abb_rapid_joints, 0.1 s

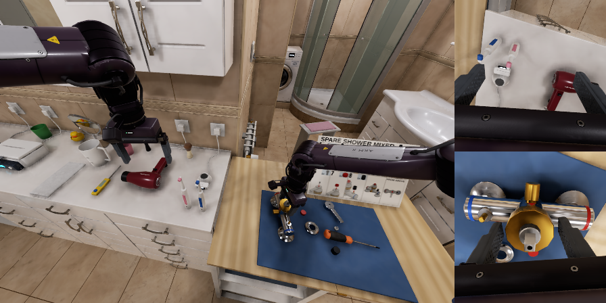R joints 98 39 -126 89 -59 7 -141, 510 -245 111, 0 0 -100, 98 19 0, 68. L joints 143 35 -133 101 -76 39 144, 486 225 401, 0 0 -100, 0 100 0, 110. Torso joints 835. Base. Camera 141 0 734, 75 0 -66, 0 -100 0
T_ROB_R: MoveAbsJ [98.5,39.2,-126.4,89.1,-58.9,7.1,-141.2], vmax, fine, tool0;
T_ROB_R: g_MoveTo 67.5;
T_ROB_L: MoveAbsJ [143.5,35.4,-133.0,101.0,-75.9,39.0,144.1], vmax, fine, tool0;
T_ROB_L: g_MoveTo 110.0;
Set_torso [835.2];
Set_base [0.0,0.0,0.0];

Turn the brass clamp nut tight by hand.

T_ROB_R: MoveAbsJ [98.4,39.2,-126.3,89.1,-59.0,7.1,-140.7], vmax, fine, tool0;
T_ROB_R: g_MoveTo 27.5;
Set_base [-0.2,-0.2,0.0];
